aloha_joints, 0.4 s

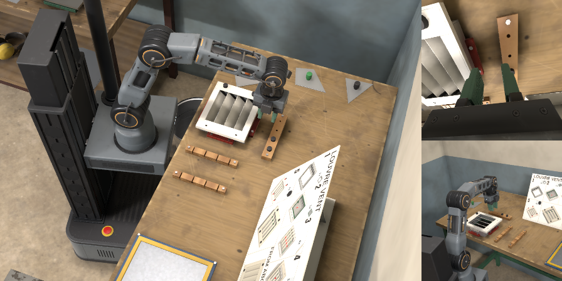R joints 4 15 88 0 77 101, 508 -29 83, 0 0 -100, 97 -26 0, 32. Torso joints 313. Base. Camera 433 -1068 1386, -6 57 -82, 99 11 1
[0.064, 0.253, 1.543, -0.001, 1.347, 1.771, 0.34, 0.313, 0.000, 0.000, 0.000]

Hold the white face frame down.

[0.165, 0.363, 1.479, -0.006, 1.298, 1.672, 0.34, 0.313, 0.000, 0.000, 0.000]
